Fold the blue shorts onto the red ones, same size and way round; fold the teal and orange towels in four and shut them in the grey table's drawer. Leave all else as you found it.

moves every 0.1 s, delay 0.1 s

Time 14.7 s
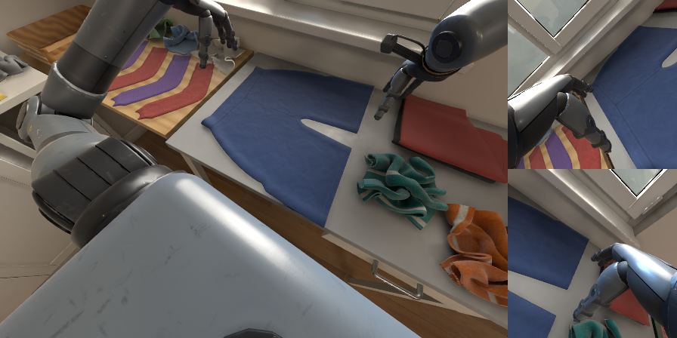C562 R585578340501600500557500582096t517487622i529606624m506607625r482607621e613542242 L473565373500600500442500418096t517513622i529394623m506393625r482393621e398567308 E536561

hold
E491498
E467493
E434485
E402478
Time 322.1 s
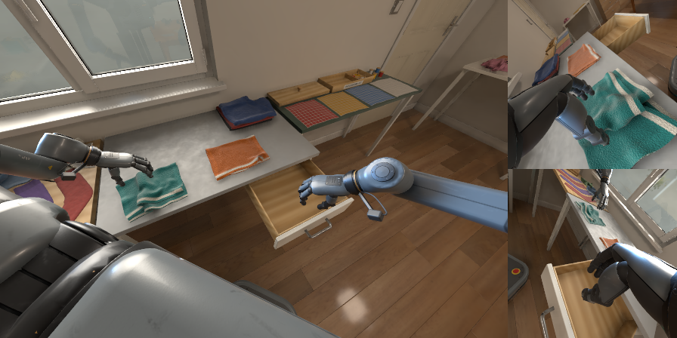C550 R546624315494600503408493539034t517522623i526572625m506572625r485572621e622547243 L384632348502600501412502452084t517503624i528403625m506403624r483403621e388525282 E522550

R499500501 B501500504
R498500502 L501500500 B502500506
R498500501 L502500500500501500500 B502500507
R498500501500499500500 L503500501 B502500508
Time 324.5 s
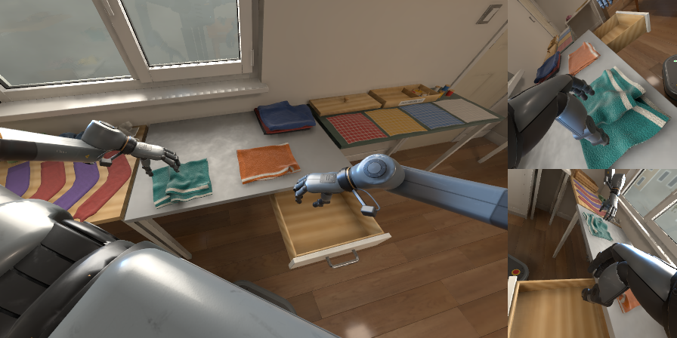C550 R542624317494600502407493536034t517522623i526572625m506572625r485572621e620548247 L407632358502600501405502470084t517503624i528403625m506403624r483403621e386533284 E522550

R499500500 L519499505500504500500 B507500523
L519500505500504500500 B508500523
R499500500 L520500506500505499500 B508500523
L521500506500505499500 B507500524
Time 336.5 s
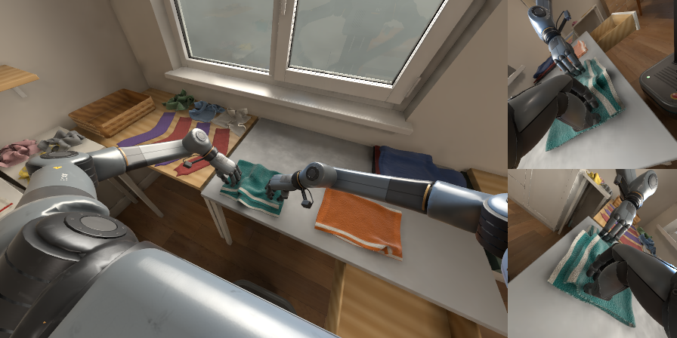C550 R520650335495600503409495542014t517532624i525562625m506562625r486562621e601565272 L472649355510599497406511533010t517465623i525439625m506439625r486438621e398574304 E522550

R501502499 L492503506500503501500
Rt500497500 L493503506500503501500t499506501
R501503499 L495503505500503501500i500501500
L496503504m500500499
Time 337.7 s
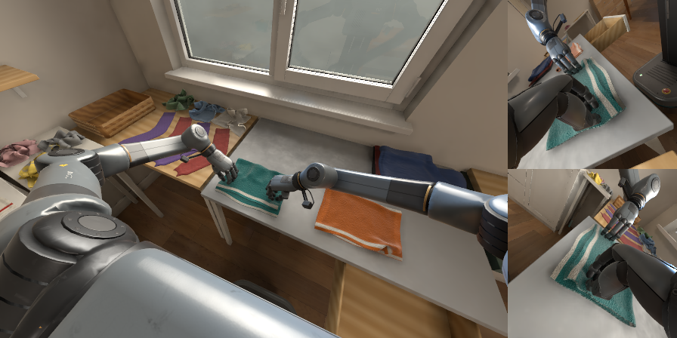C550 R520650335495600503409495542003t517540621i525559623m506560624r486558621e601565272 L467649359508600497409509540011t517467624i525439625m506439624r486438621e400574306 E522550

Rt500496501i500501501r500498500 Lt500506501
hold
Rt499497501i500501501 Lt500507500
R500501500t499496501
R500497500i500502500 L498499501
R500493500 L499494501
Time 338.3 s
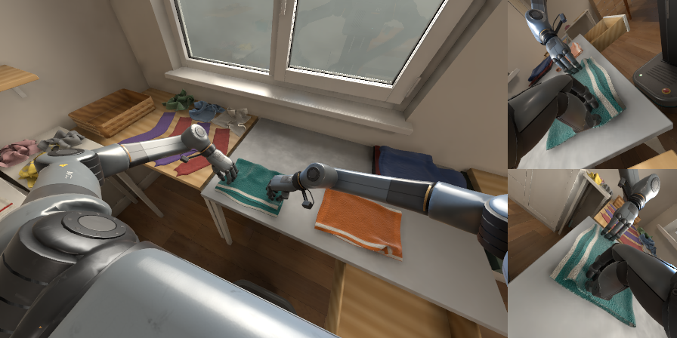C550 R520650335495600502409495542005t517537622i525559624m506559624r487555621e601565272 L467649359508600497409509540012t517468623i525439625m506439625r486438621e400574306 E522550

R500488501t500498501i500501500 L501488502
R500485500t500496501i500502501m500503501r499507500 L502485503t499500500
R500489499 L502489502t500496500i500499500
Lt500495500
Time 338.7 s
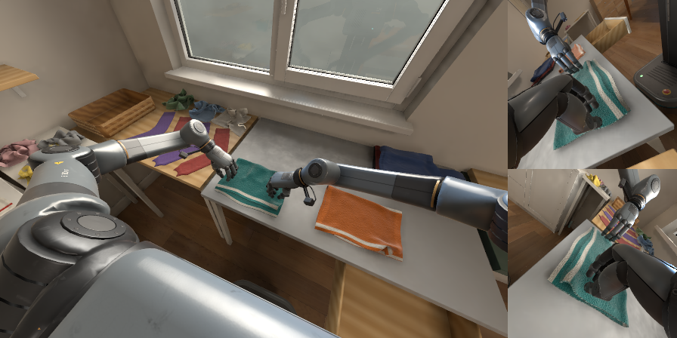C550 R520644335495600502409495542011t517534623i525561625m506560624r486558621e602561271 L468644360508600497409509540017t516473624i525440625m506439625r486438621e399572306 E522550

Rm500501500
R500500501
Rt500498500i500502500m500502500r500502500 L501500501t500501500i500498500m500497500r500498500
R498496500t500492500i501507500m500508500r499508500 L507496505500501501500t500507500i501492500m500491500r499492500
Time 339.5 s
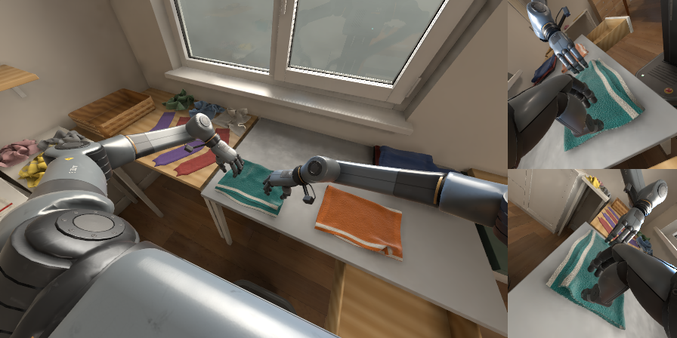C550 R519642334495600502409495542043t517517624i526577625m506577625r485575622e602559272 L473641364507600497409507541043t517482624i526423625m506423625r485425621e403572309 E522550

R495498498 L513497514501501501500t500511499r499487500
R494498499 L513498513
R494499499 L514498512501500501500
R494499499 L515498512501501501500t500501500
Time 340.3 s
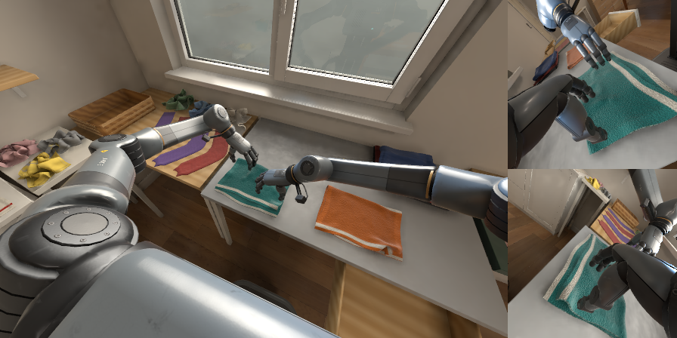C550 R513641334495600502409495542071t517503624i527590625m506590625r484590621e599557275 L486639375504600497410505544070t517497624i527410625m506410625r484410621e418575319 E522550

R486500506 L519502502
R485500506499501500500 L518502500
R485500507499502499500 L519502498
R485500508 L519502497501500500500
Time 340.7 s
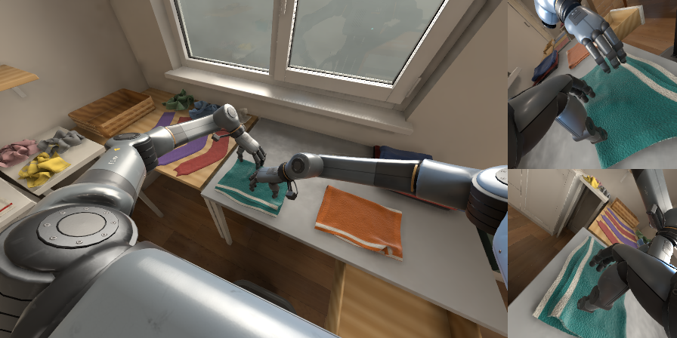C550 R507641337496600501410496543071t517503624i527590625m506590625r484590621e594557278 L494640376503600498410504544070t517497624i527410625m506410625r484410621e425576321 E522550

R484499508 L518503494501501501500
R484501509500501500500 L517504493
R484503509 L516505492
R486505509 L514505492
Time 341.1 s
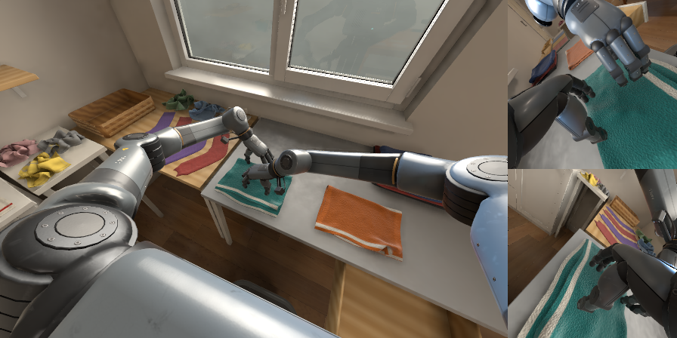C550 R500641341497600501411497545071t517503624i527590625m506590625r484590621e587556283 L502642373502600499411503545070t517497624i527410625m506410625r484410621e429577323 E522550

R488505508 L512505493
R490505505 L509504495
R493503503 L505502496
R497501502 L502501498
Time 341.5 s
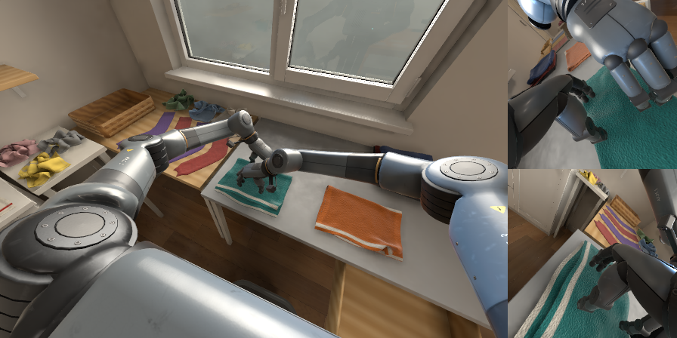C550 R495644344497600501411497545071t517503624i527590625m506590625r484590621e581559285 L507644371502600499411503545070t517497624i527410625m506410625r484410621e431578323 E522550

L501501499
R501500500
R501500500
hold
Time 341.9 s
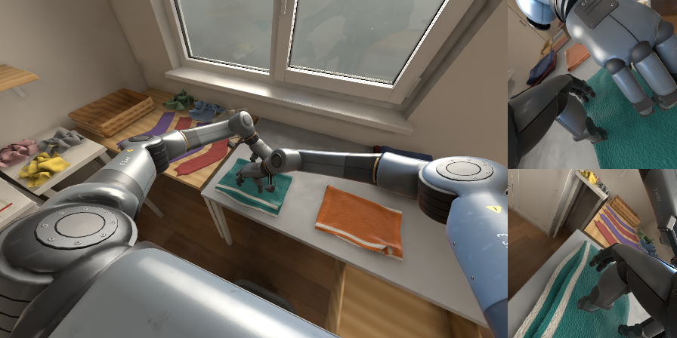C550 R495644344497600501411496545071t517503624i527590625m506590625r484590621e580560285 L507644370502600499411503545070t517497624i527410625m506410625r484410621e431579323 E522550

R499503500 L500502500
R498507500 L499505499
R498509499501500500500 L498507498500500499500
R498508499 L499507499
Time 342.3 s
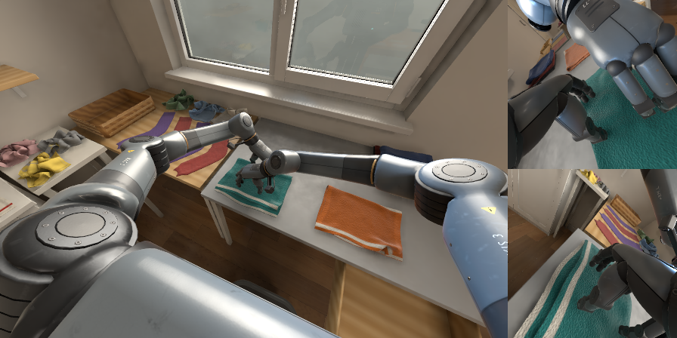C550 R494646344496600501411496545071t517503624i527590625m506590625r484590621e579561285 L507646370503600499411503545070t517497624i527410625m506410625r484410621e431579322 E522550

R498508499 L499506499
R498507500 L499506498
R499504500 L500504499499500500500
hold
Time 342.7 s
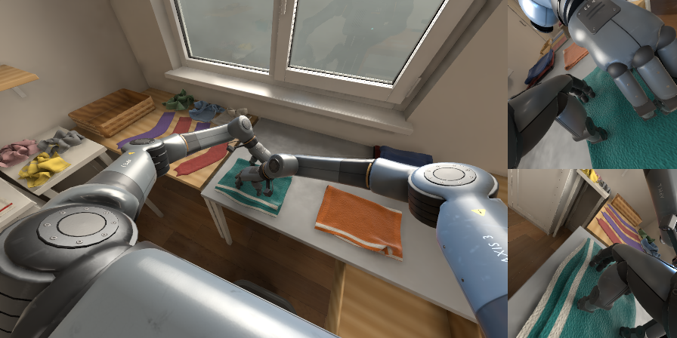C550 R493649344496600502411496545071t517503624i527590625m506590625r484590621e578563285 L506648370503600499411504545070t517497624i527410625m506410625r484410621e431580322 E522550

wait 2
Rt500501500
R500501500 Lm500500499
R500502500 L500501499
R501503500t501501500 L500502499t501499500
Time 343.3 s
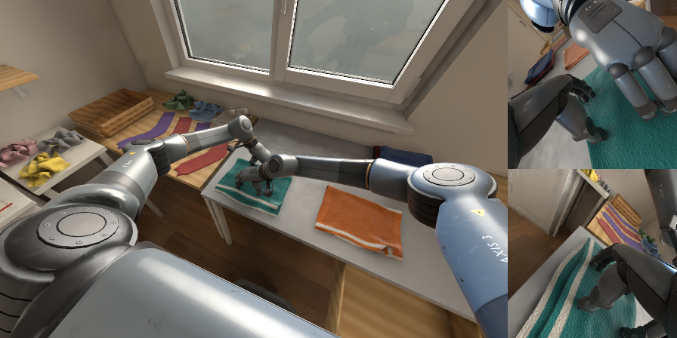C550 R493649344497600502411496545070t517503624i527590625m506590625r484590621e578564286 L507648370503600498411504545070t516497624i527410625m506410624r484410621e431581322 E522550

R501503500 L500503500
R500503500
L500503500
R500503500t500501500 Lm500500501
R500504500 L500503500
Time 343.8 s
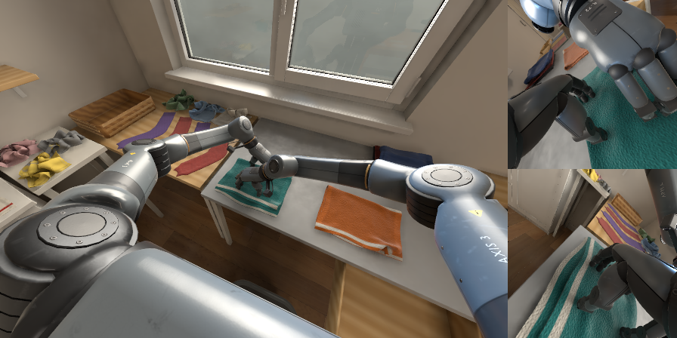C550 R493650345497600502411496545071t517503623i528590625m506590625r484590621e578564286 L507649370503600498411504545070t517497623i527410625m506410624r484410621e431581322 E522550

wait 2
Rt500506500i500496500m500495500r501494500 L500504500t500493500i500505500m500505500r500505500
Lt500494500
Rm500495500r501494500 Lt500494500m500505500
Rt500506501i500496500m500495500r500495500 Lt500494500i500505500m500505500r500505500
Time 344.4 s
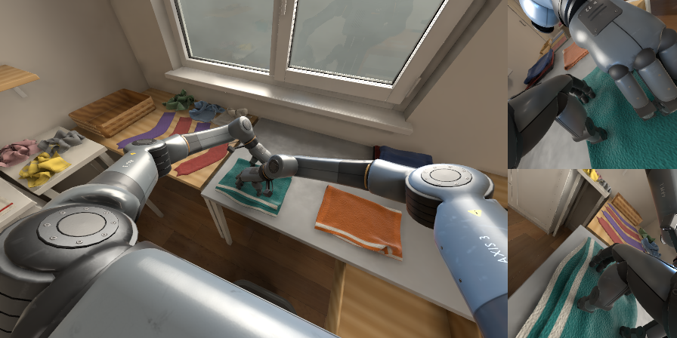C550 R493650345497600502411496545068t517504623i527588625m506588625r484587621e578564286 L507649370503600498411504545067t516496623i527412625m506412625r484412621e432581322 E522550

Rt500507501i500496500m500495500r500495500 Lt501494501i500505500m500505500r500505500
Rt500506500i500496500m500495500r500495500 Lt501494501i500505500m500505500r500505500
Rt500505500i500496500m500495500r500495500 Lt501494500i500505500m500505500r500505500
Ri500496500m500495500r500495500 L499505500t501495500i500505500m500505500r500505500
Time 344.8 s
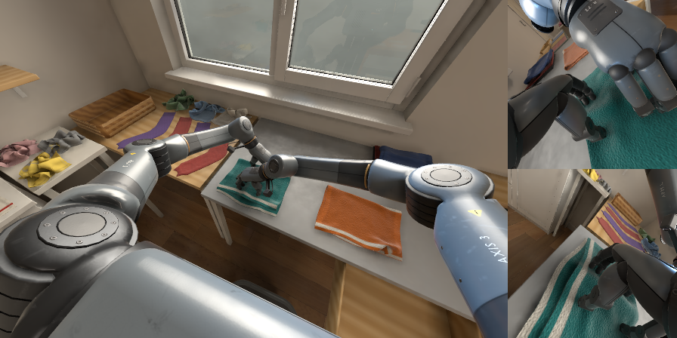C550 R493650345497600502411496545060t517507624i527584625m506582625r485579621e578564286 L507649370503600498411504545058t516493624i527418625m506418625r484419621e432581322 E522550

R499504500t500505500i500496500m500495500r500495500 Li500505500m500505500r500505500
Ri500495500m500495500r500496500 L499504500t500495500i500505500m500505500r500505500
Ri500495500m500494500r500496500 Li500505500m500505500r500505500
Rt500506500i500495500m500494500r500496500 Lt500494500i500505500m500505500r500506500
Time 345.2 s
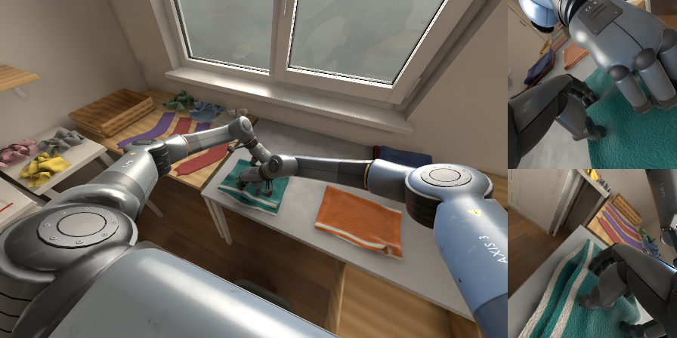C550 R493650345497600502411496545054t516508624i527580625m506577625r485574621e578564286 L507649370503600498411504545052t516491623i526423625m506423625r485424621e431581322 E522550

Ri499495500m500494500r500496500 Lt501494500i500505500m500506500r500505500
Rt500506500i499494500m500494500r500496500 Lt501494500i499505500m500505500r500506500
Rt501506500i499494500m500494500r500496500 Lt501494500i499505500m500506500r501506500
Rt501507500i499494499m500494499r500496500 Lt501494500i499506500m500506500r501506500
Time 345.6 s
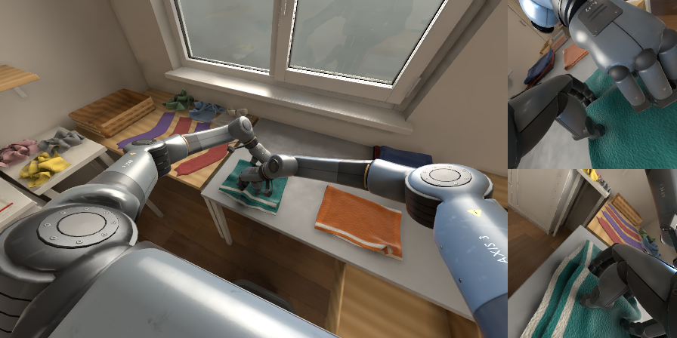C550 R493650345497600502411496545046t516511623i526574625m506571625r485569621e578564286 L507649370503600498411504545043t516488623i526428625m506429625r485431621e431581322 E522550

Ri499494499m500494499r500496500 Lt500494500i499506500m500506500r501506500
Rt501507500i499494500m500494500r500496500 Lt500494500i499506500m500506500r501506500
Rt500507500m500495500r500496500 Lt500493500i499507500m500506500r501506500
Rt500507500i500496500m500495500r500496500 Lt500493500i499507500m500506500r501506500
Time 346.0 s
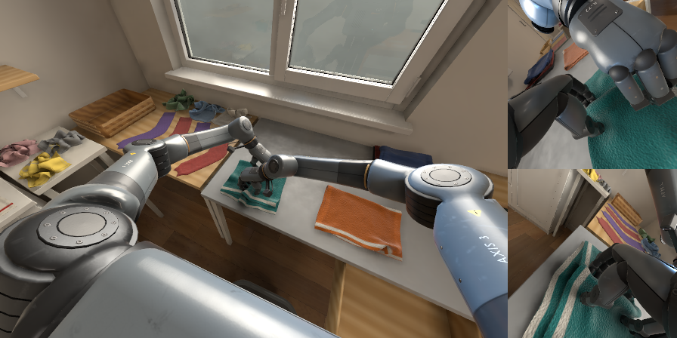C550 R493650345497600502411496545035t516514624i525567624m506564625r486564621e578564286 L507649370503600498411504545033t516484624i525434625m506435625r486438621e431581322 E522550

Rt500507500i499494500m500494500r500496500 Lt501493500i499507500m500506500r501506499
Rt501507500r500496500 Lt501493500i499508499m500506500r501506499
Rt501507500i499494500m500494500r500496500 Lt501492500i499508499m500506500r501506500
Rt501508500i499494500m500494500r500496500 Lt500491499i499508499m500506499
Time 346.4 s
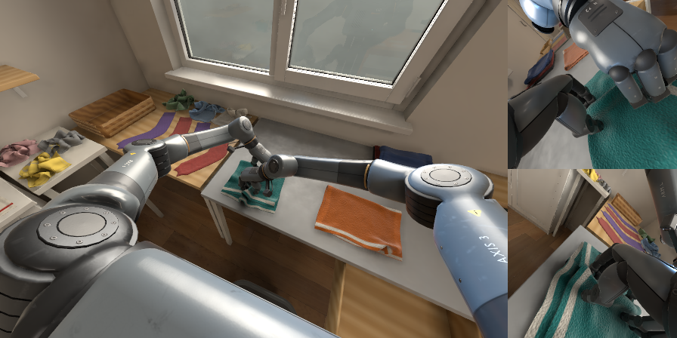C550 R493650345497600502411496545024t516519624i525562625m506559625r486559621e578564286 L507649370504600498411504545022t516480624i525440626m506442625r487445621e431581322 E522550

Rt500508499i499493499m500494499r500496500 L499504501t500494499i499507499m500507499r500505500
Rt500504499i499492499m500493499r500496500 Lt500496499i499507499m500507499
Ri499492499m500493499r500495500 Li499507498
Rt501503500m500493499r500495500 Lt501490498i500505498m500502498r500502500
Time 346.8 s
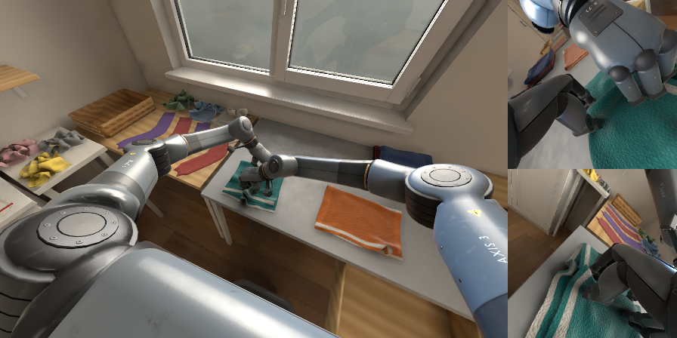C550 R493650345497600502411496545017t516523624i524557625m506555626r487555621e578564286 L507649370504600498411504545014t516477624i524446625m506447625r487450621e431581322 E522550

R502505499i499492499m500498499r500495500 Lt502479496i499510496m500505497
R502505499t502514498i499492497m500495497r500496500 Lt503470492i499514494m500507496
Rt503525494i499487495m500492496 Lt504470490i499515493m500508496
Rt504533490i499484493m500488495 Lt504471490i499516493m500509496
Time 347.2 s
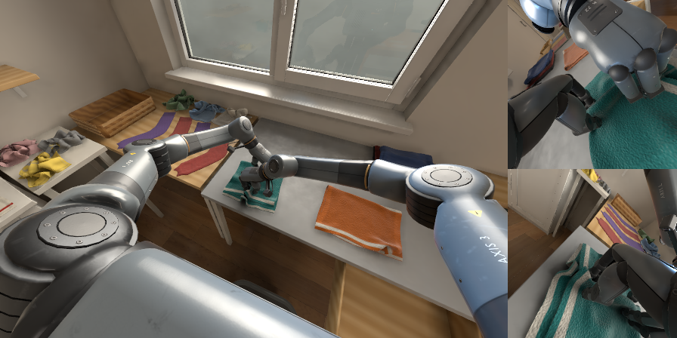C550 R493650345496600502411496545013t516522624i524551625m506552626r487549621e578564286 L507649370504600498411504545007t516473624i524449625m506449625r487452622e432581322 E522550

Ri499486494m500488495 L500505501
Rt505532490i499487494 Li499516493m500509496
Ri499487494 L500504501t504471490i499517493m500510496
Rt505532489
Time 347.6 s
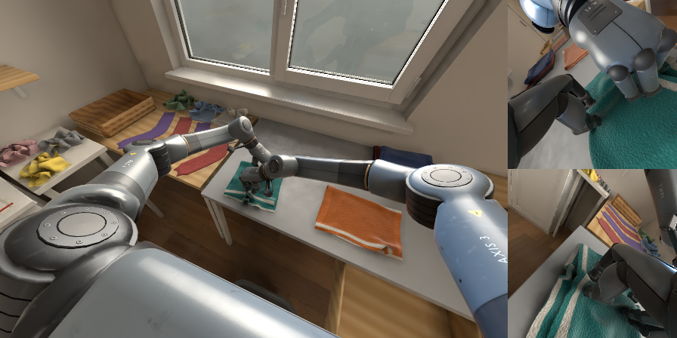C550 R493650345497600502411496545006t514526624i523546623m506550626r487548621e578564286 L507649370504600498411504545006t516472624i524450625m506449625r487452622e432581322 E522550

Lt504470490
Rt506532489 Lt504468489i499516492m500510495
hold
L499504502
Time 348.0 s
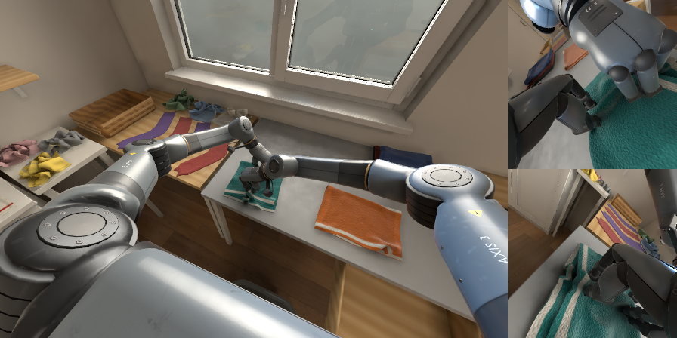C550 R493650345496600502411496545006t514527624i523546624m506550626r487548621e578564286 L507649370504600498411504545005t515473624i524452624m506451625r487452622e431581322 E522550

hold
hold
R500504499 L499504501
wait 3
R500505500
hold
hold
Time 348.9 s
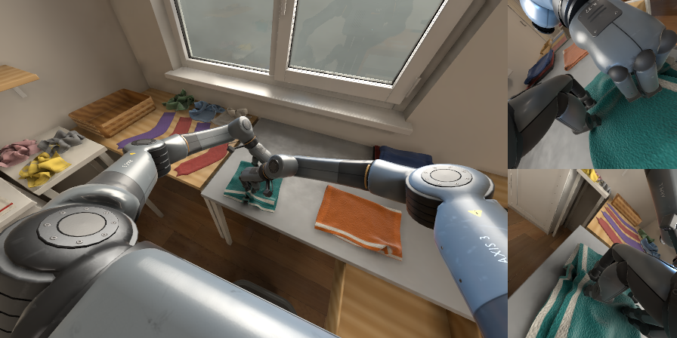C550 R493650345497600502411496545006t514527624i523546624m506550626r487548621e578564286 L507649370504600498411504545005t516472624i524450625m506450625r487452622e431581322 E522550

L499505501
R500504499
hold
L499504501
R500505499
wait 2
R500502499 L499502501
R500499499 L499499501
R500495500 L500495501
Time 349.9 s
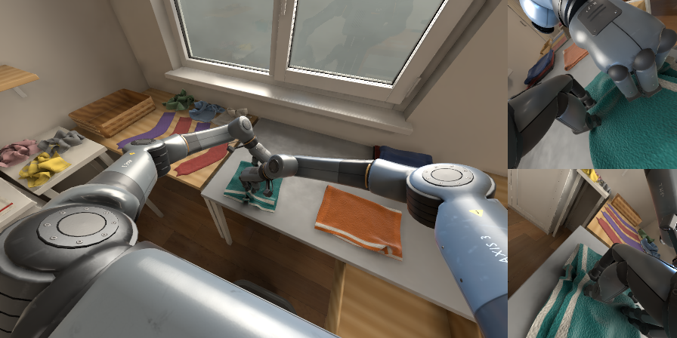C550 R493649345497600502411496545005t514527624i523546624m506551626r487548621e578564286 L507649370503600498411504545005t515472624i524450625m506450625r487452622e431581322 E522550

R499491500 L500491501
R499488499 L500488501
R499488499 L500488500
R500488500 L501488500
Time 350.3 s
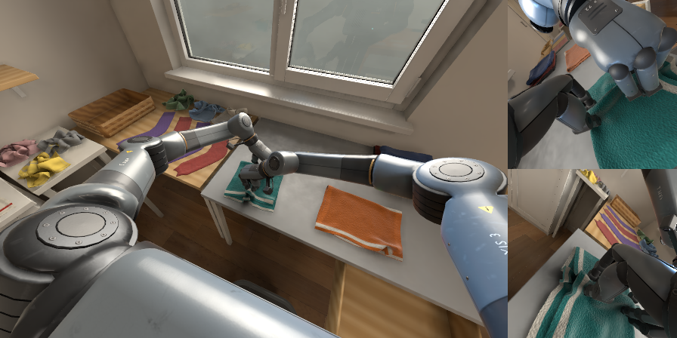C550 R493646344497600502411496545005t514527624i523546624m506551626r487548621e579561286 L507645369503600498411504545005t515471624i524450625m506450625r487452622e430579322 E522550

R500488500 L501488501
R500488499 L501488500
R500488499 L501489500
R499488500 L501488500
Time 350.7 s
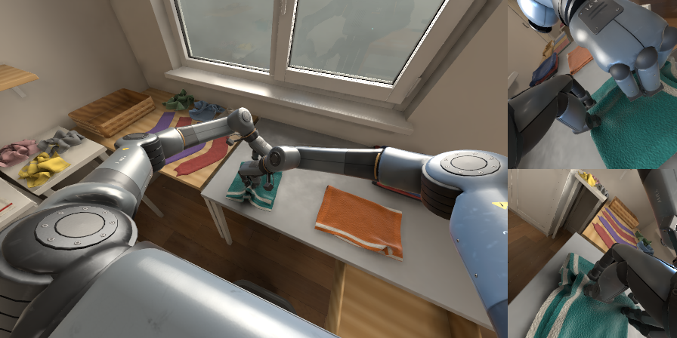C550 R493640344497600502411496545005t514527624i523546624m506551626r487548621e579557286 L507639369503600498411504545005t515471624i524450625m506450625r487452622e429577323 E522550

R499489500 L500489500
R499489500 L500490500
R500490500 L501491500
R500492500 L501493500
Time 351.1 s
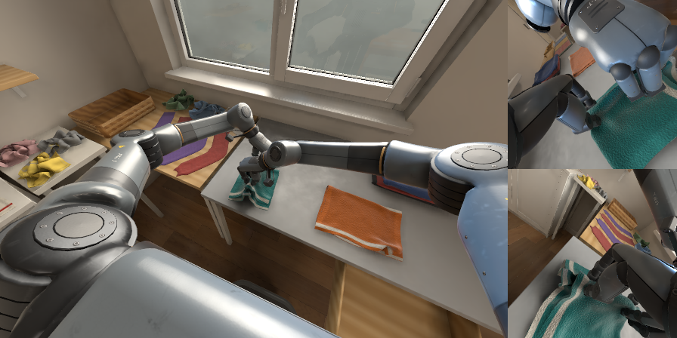C550 R493635344497600502411496544005t514527624i523546624m506551626r487548621e580553286 L507635369503600498411504545005t515471624i524450625m506450625r487452622e428575323 E522550

R500494500 L500495500
L500497500
hold
R499500499 L500500500
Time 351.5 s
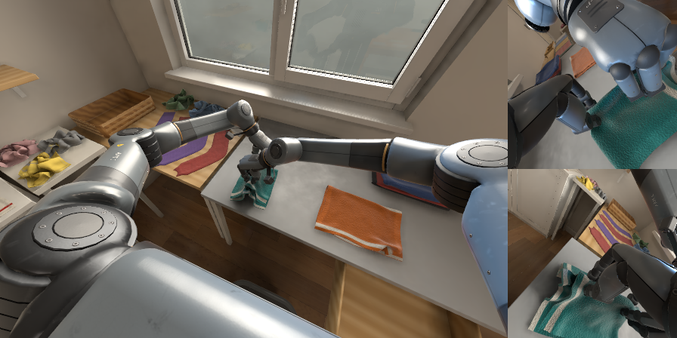C550 R493633344496600502411496545005t514527624i523546623m506551626r487548621e580551286 L507633369504600498411504545005t515471624i524450625m506450625r487452622e427574323 E522550

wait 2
R500495499 L500494500
R500488499 L500488500501499500500
R500480499 L501481499
R500475499 L502476498
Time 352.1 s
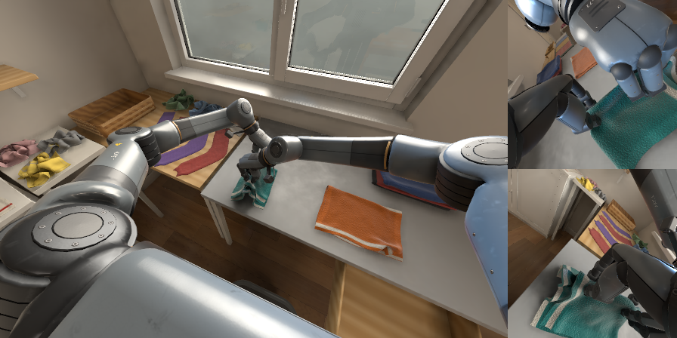C550 R493631344496600502411496545005t514527624i523546623m506551626r487548621e581550286 L507630369503600498410504544005t515471624i524450625m506450625r487452622e426573323 E522550

R500474499 L503474498
R502476497499499499500 L506476496500499501500
R506483492499496499500 L509483492500496501500
R511490488500493500500 L511490488500493500500
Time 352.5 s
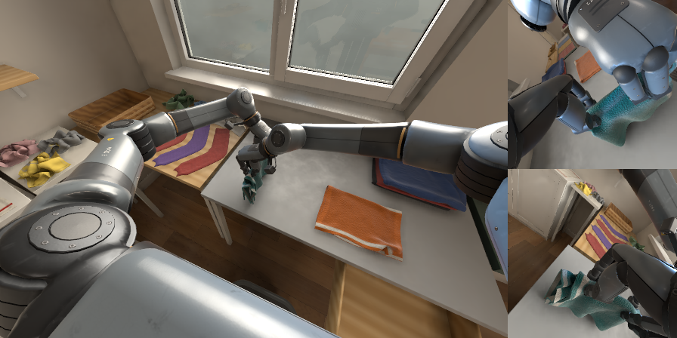C550 R493620344497600502410497544005t514527624i523546623m506551626r487548621e582542285 L509620368503600499410503544005t515471624i524450625m506450625r487452622e425568324 E522550

R515495483500492500500 L513495484500493499500
R517497481500493500500 L514497483500493500500
R518498480500494500500 L513498483500494500500i499517492
R518499480499495500500 L512499483500495500500
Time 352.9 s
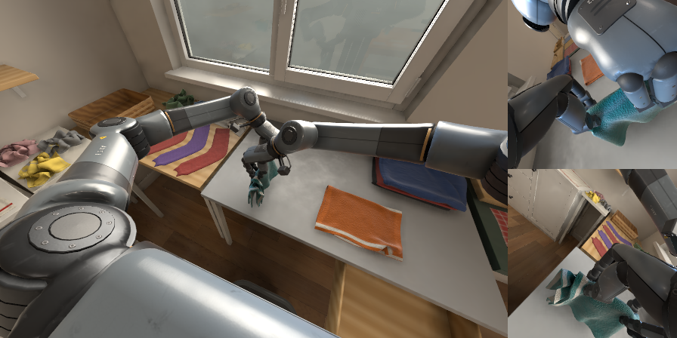C550 R499617337497600502406497534005t515527624i523546624m506551626r487548621e590542281 L514617362503600499406503534005t515471624i524451624m506450625r487452622e422567323 E522550

R518499480499495500500 L511499483500495500500
R518499481499495500500 L510499484500495499500
R517499481500495500500 L510499484500495499500
R517499480500495500500 L511499483500495500500
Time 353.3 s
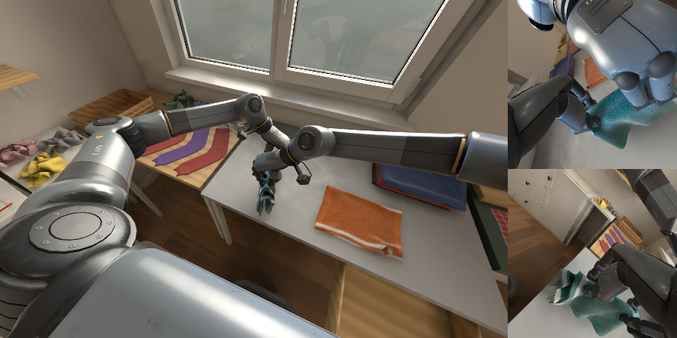C550 R507616328497600501404497527005t515527624i523546624m506551626r487548621e599542275 L519616355503600499404503526005t515471624i524451625m506450625r487452622e420566322 E522550

R517499479499495500500 L511499483500495500500
R517500479499494500500 L511499482500495500500
R517500480500494500500 L511499482500495500500
R517500479500494499500 L511500482500494500500
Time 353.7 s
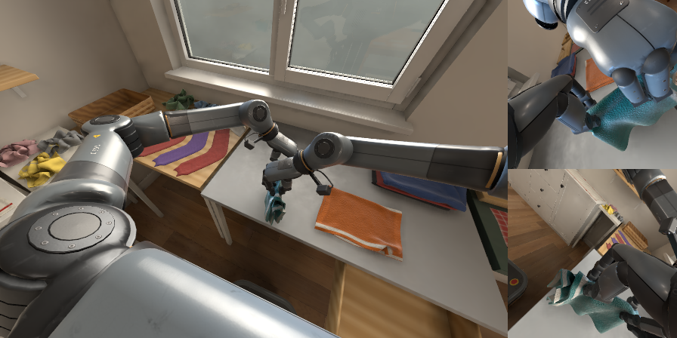C550 R515616319496600501402496519005t516527624i523547624m506551626r487548621e606542267 L524616347503600499402503519005t514471624i524451625m506450625r487452622e420565322 E522550

R516500479499494499500 L510500481500494500500
R516500478499494500500 L510500481501494500500
R516500478499494500500 L510500481501494500500
R516500478499494500500 L510500480500494499500
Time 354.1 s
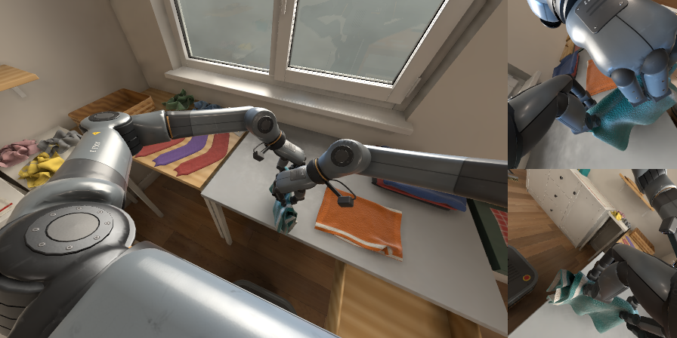C550 R522616310497600501401497510005t516527624i523547624m506551626r487548621e613543259 L529616339503600500401503510005t514471624i524451624m506450626r487452622e420563323 E522550

R515501478500494500500 L509500480500494499500
R514501478500494500500 L508501480500494500500
R513501480499494500500 L508501481500495500500
R512501481499495500500 L509501480500496500500e505527497
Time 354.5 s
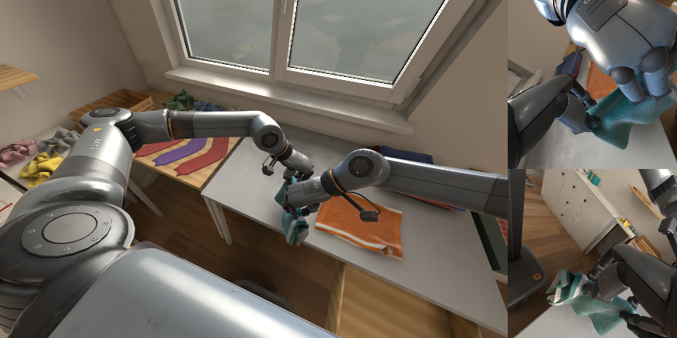C550 R528616302496600501400496502005t516528624i523547624m506551626r487548621e618543250 L533616331504600501400504501005t514471624i524451624m506450626r487452622e422561324 E522550

R511501483500496499500 L511501478e509572484
R510501485500496499500 L507500484500497500500e516598467
R509501486499496500500 L502499491500494500500e516578465
R509501485499496500500 L503500489501494500500e517551470
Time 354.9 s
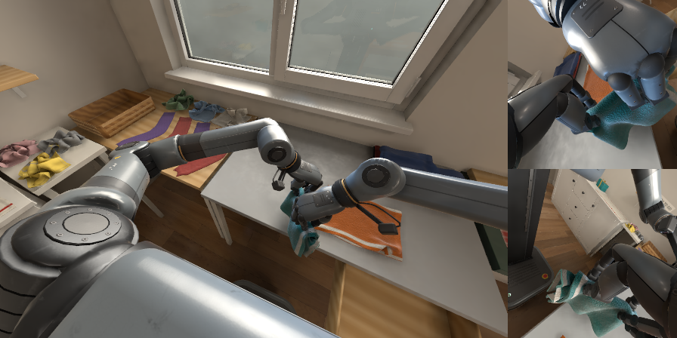C550 R534617293497600500400497494005t516528624i523547624m506550626r487548621e621543243 L537617321503600500400503496004t514471624i524451624m506450626r487452622e426587317 E522550

R511502481500495500500 L507500482501495500500e522545468
R513503478500494500500 L507501479501494500500e526544463
R512502479499494500500 L507501480501494500500e524536465
R510502482499495499500 L506501483500495500500e520525471
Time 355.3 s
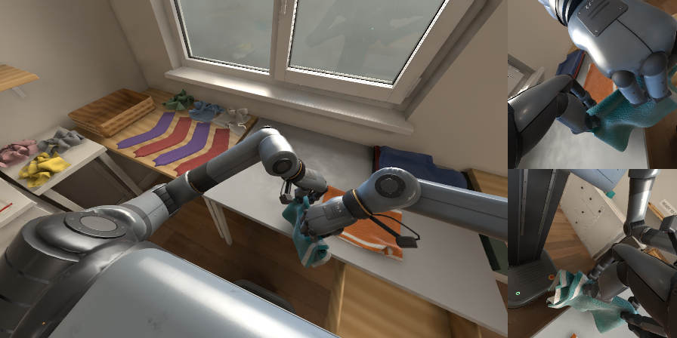C550 R539618285496600500401496487005t516528624i523547624m506550626r487548621e623542236 L539618314503600501401504486004t514471624i524451624m506450626r487452622e435609302 E522550

R508502487500497499500 L504501487500497500500e514516479
R505501491500498500500 L502501491e508509487
L501500496501499500500e504504495
Le501501499
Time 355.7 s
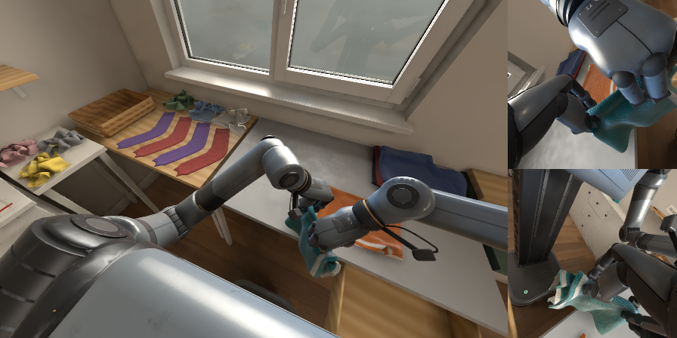C550 R542618279497600500402497481004t517528624i523547624m506550626r487548621e624542230 L541619308504600501402504481004t513471624i524451624m506450626r487452622e442617292 E522550

hold
hold
hold
L500499500
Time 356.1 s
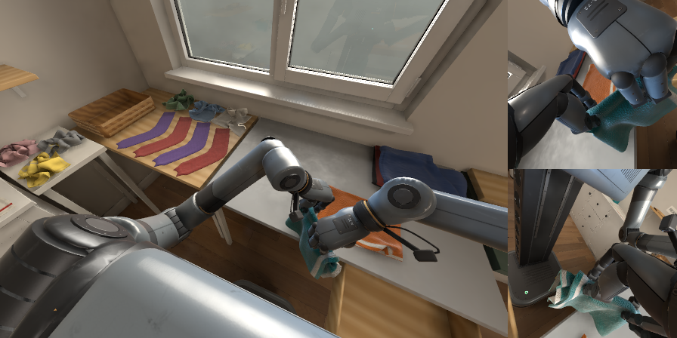C550 R542618279497600499402497481004t517528624i523547624m506550626r487548621e624542230 L541619308503600501402504480004t513471624i524451624m506450626r487452622e442617292 E522550

hold
hold
hold
B500500494
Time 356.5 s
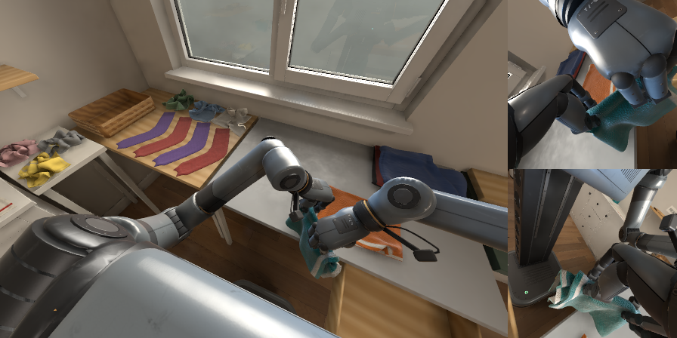C550 R542618279497600499402497481004t517528624i523547624m506550626r487548621e624542230 L541619308503600501402504480004t513471624i524451624m506450626r487452622e442617292 E522550

B500500482
B500500468
R502500498 L501500499 B500500455
B500500445
